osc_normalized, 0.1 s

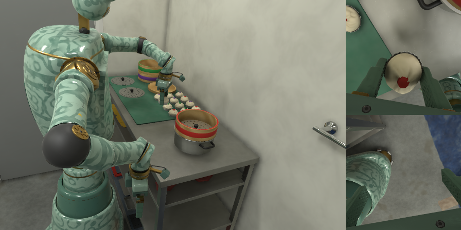R 239 -380 892, -1 -1 -100, 1 -100 1, 110. L 401 163 1020, 1 0 -100, -43 -90 0, 51. Base. Camera 176 -1009 1579, 21 86 -47, 98 -18 10

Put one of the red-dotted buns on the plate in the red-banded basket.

[0.000, 0.000, 0.000, 0.000, 0.000, 0.000, -1.00, 0.052, -0.086, 0.108, 0.000, 0.000, 0.000, 0.10, 0.000, 0.000, 0.000]
